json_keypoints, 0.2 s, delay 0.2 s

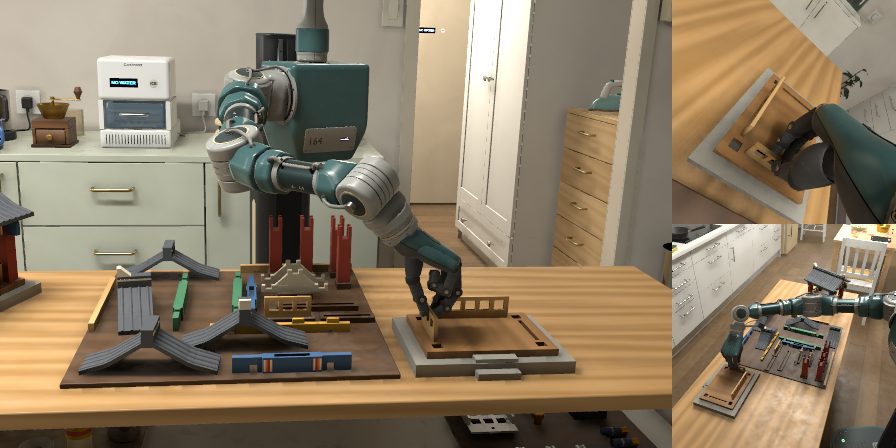R 699 -152 72, 0 3 -100, 37 93 3, 1, tips 15 38 124, 24 55 125, 6 54 125, -10 43 56, -22 42 51. Base. Camera 1538 -848 480, -82 51 -25, 52 85 3
{"arm": {"points": [699.4, -155.8, 191.7, 695.2, -161.8, 71.4, 703.0, -142.2, 72.0], "thumb": [14.6, 38.3, 124.4], "index": [23.6, 55.0, 125.2], "middle": [5.7, 54.0, 124.9], "ring": [-9.7, 42.8, 56.1], "little": [-22.2, 42.1, 51.0]}, "base": [0.0, 0.0, 0.000]}

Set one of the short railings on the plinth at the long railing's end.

{"arm": {"points": [699.5, -155.7, 191.2, 694.8, -163.2, 71.0, 703.6, -140.9, 71.6], "thumb": [14.7, 36.4, 124.6], "index": [23.5, 57.1, 125.2], "middle": [5.2, 55.3, 124.8], "ring": [-9.8, 43.0, 56.1], "little": [-22.0, 42.1, 51.0]}, "base": [-0.3, -0.1, 0.000]}
